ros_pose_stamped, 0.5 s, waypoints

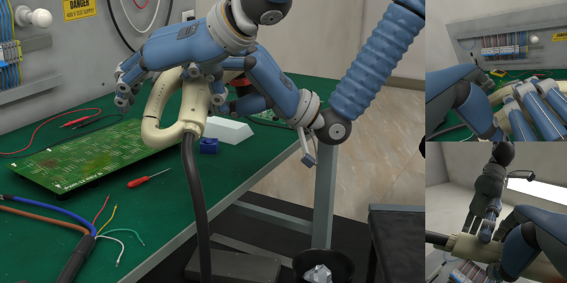R 855 -14 277, 86 50 -10, -3 24 97, 55, tips 22 23 198, 37 99 199, 8 109 199, -21 119 193. L 849 48 263, 35 -28 -90, -84 -52 -16, 154, tips 26 18 196, 37 -167 198, 7 -168 199, -22 -169 194. Camera 139 795 600, 59 -71 -39, -77 -63 -2
right_pose: {position: {x: 0.8546, y: -0.0136, z: 0.2770}, orientation: {x: 0.296, y: 0.679, z: 0.539, w: 0.400}}
right_gripper: {position: 0.0549}
right_thumb: {thumb_x: 0.0221, thumb_y: 0.0234, thumb_z: 0.1978}
right_index: {index_x: 0.0374, index_y: 0.0991, index_z: 0.1986}
right_middle: {middle_x: 0.0077, middle_y: 0.1094, middle_z: 0.1986}
right_ring: {ring_x: -0.0212, ring_y: 0.1188, ring_z: 0.1934}
left_pose: {position: {x: 0.8492, y: 0.0477, z: 0.2631}, orientation: {x: 0.841, y: -0.491, z: 0.226, w: 0.035}}
left_gripper: {position: 0.1536}
left_thumb: {thumb_x: 0.0263, thumb_y: 0.0177, thumb_z: 0.1962}
left_index: {index_x: 0.0372, index_y: -0.1672, index_z: 0.1984}
left_middle: {middle_x: 0.0073, middle_y: -0.1678, middle_z: 0.1995}
left_ring: {ring_x: -0.0222, ring_y: -0.1686, ring_z: 0.1936}

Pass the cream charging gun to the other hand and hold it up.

right_pose: {position: {x: 0.8543, y: -0.0141, z: 0.2821}, orientation: {x: 0.312, y: 0.675, z: 0.540, w: 0.393}}
right_gripper: {position: 0.0393}
right_thumb: {thumb_x: 0.0292, thumb_y: 0.0661, thumb_z: 0.1901}
right_index: {index_x: 0.0368, index_y: 0.0847, index_z: 0.1935}
right_middle: {middle_x: 0.0074, middle_y: 0.1019, middle_z: 0.1961}
right_ring: {ring_x: -0.0215, ring_y: 0.1151, ring_z: 0.1930}
left_pose: {position: {x: 0.8350, y: 0.0630, z: 0.3062}, orientation: {x: 0.841, y: -0.491, z: 0.226, w: 0.035}}
left_thumb: {thumb_x: 0.0264, thumb_y: 0.0176, thumb_z: 0.1962}
left_index: {index_x: 0.0374, index_y: -0.1671, index_z: 0.1983}
left_middle: {middle_x: 0.0065, middle_y: -0.1674, middle_z: 0.1994}
left_ring: {ring_x: -0.0226, ring_y: -0.1688, ring_z: 0.1935}
